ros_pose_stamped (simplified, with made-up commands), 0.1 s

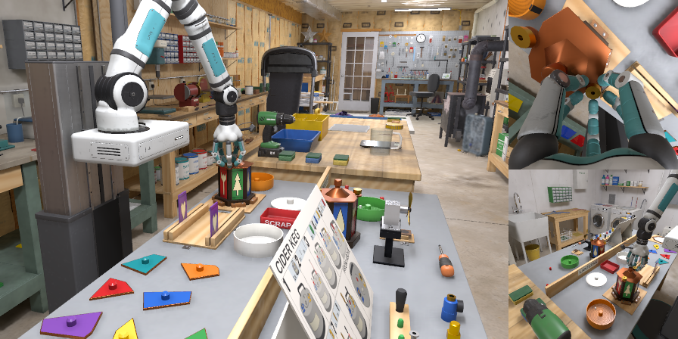R 236 390 180, 0 12 -99, -24 -96 -12, 35, tips 0 -25 147, 24 -8 147, 15 21 147, -15 21 147, -24 -8 146. Base. Camera 783 -1024 554, -29 92 -26, 95 30 1
pose: {position: {x: 0.2361, y: 0.3898, z: 0.1799}, orientation: {x: -0.991, y: 0.119, z: 0.009, w: 0.060}}
gripper: {position: 0.0355}
thumb: {thumb_x: 0.0000, thumb_y: -0.0253, thumb_z: 0.1467}
index: {index_x: 0.0242, index_y: -0.0080, index_z: 0.1472}
middle: {middle_x: 0.0153, middle_y: 0.0208, middle_z: 0.1468}
ring: {ring_x: -0.0152, ring_y: 0.0211, ring_z: 0.1468}
little: {little_x: -0.0243, little_y: -0.0083, little_z: 0.1461}
base: {forward: 0.0000, left: 0.0000, turn_left: 0.000}

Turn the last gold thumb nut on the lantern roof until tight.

pose: {position: {x: 0.2357, y: 0.3896, z: 0.1822}, orientation: {x: -0.996, y: -0.065, z: -0.002, w: 0.062}}
gripper: {position: 0.0343}
thumb: {thumb_x: 0.0000, thumb_y: -0.0256, thumb_z: 0.1464}
index: {index_x: 0.0242, index_y: -0.0080, index_z: 0.1462}
middle: {middle_x: 0.0150, middle_y: 0.0207, middle_z: 0.1470}
ring: {ring_x: -0.0151, ring_y: 0.0201, ring_z: 0.1461}
little: {little_x: -0.0234, little_y: -0.0074, little_z: 0.1462}
base: {forward: 0.0000, left: 0.0001, turn_left: 0.000}
